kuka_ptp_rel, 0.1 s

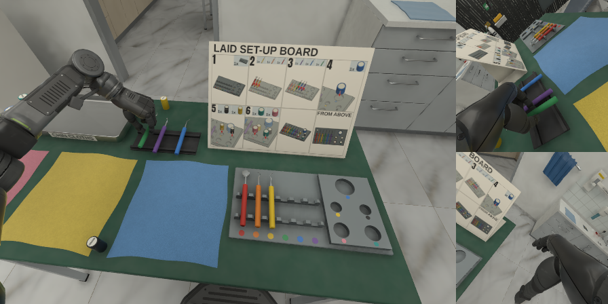R joints 22 101 0 108 95 -69 19, 410 -456 265, 0 0 -100, 100 0 0, 96, tips 15 -12 123, 21 106 124, 4 106 125, -13 107 122, -28 104 102. L joints 68 47 -58 64 105 -87 -79, 526 306 44, 0 0 -100, 1 100 0, 1, tips 15 -35 124, 16 -57 126, 7 -45 64, -10 -42 57, -21 -40 51. Torso joints 282. Base. Head 6 49. Camera 93 7 516, 62 7 -78, 10 -100 -1

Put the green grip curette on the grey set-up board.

L: PTP_REL {A1 -0.18, A2 0.62, A3 0.20, A4 1.30, A5 0.16, A6 0.05, A7 0.72}
